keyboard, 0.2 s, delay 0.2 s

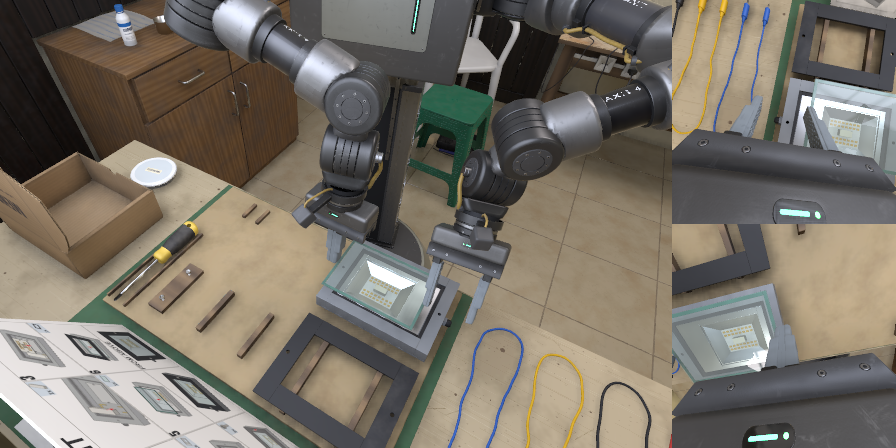R 11 556 439, -8 99 -11, -86 -2 51, 0. L 193 551 334, -21 81 -54, -86 11 50, 58. Base. Camera 651, 2 74 68, 100 -3 0

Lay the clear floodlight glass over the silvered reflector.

R> d1 f7 w1 L> d1 f7 z2
